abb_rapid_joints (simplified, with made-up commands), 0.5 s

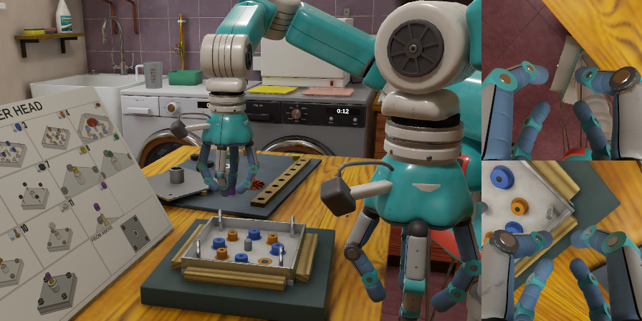R joints 117 50 -101 100 -64 73 1, 459 -135 110, 1 0 -100, -43 -90 0, 27, tips 0 -20 123, 20 0 123, 0 20 123, -20 0 123. L joints 137 83 -123 122 -62 73 23, 379 302 146, 1 0 -100, 88 -47 1, 38, tips 0 25 123, 25 0 123, 0 -26 123, -25 0 123. Torso joints 331. Base. Camera 606 666 383, -20 -94 -27, -98 21 -1
T_ROB_R: MoveAbsJ [117.2,50.5,-100.5,100.4,-64.1,73.2,1.0], v10, fine, tool0;
T_ROB_R: g_MoveTo 27.3;
T_ROB_R: Set_thumb [0.0,-20.5,122.6];
T_ROB_R: Set_index [20.4,0.0,122.8];
T_ROB_R: Set_middle [0.0,20.3,123.1];
T_ROB_R: Set_ring [-20.2,0.0,123.2];
T_ROB_L: MoveAbsJ [137.3,82.6,-123.1,122.4,-61.7,73.4,23.2], v10, fine, tool0;
T_ROB_L: g_MoveTo 37.7;
T_ROB_L: Set_thumb [0.0,25.2,122.8];
T_ROB_L: Set_index [25.3,0.0,123.3];
T_ROB_L: Set_middle [0.0,-25.9,123.4];
T_ROB_L: Set_ring [-25.3,0.0,123.3];
Set_torso [330.7];
Set_base [0.0,0.0,0.0];

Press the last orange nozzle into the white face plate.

T_ROB_R: MoveAbsJ [116.5,72.9,-104.0,114.9,-68.1,74.4,-6.9], v300, fine, tool0;
T_ROB_R: g_MoveTo 27.5;
T_ROB_R: Set_thumb [0.0,-20.6,122.6];
T_ROB_R: Set_index [20.0,0.0,123.2];
T_ROB_R: Set_middle [0.0,19.9,123.3];
T_ROB_R: Set_ring [-19.9,0.0,123.2];
T_ROB_L: MoveAbsJ [137.4,82.6,-123.0,122.4,-61.7,73.4,23.2], v10, fine, tool0;
T_ROB_L: g_MoveTo 38.0;
T_ROB_L: Set_thumb [0.0,25.3,122.8];
T_ROB_L: Set_index [26.2,0.0,123.1];
T_ROB_L: Set_middle [0.0,-26.1,123.1];
T_ROB_L: Set_ring [-26.2,0.0,123.1];
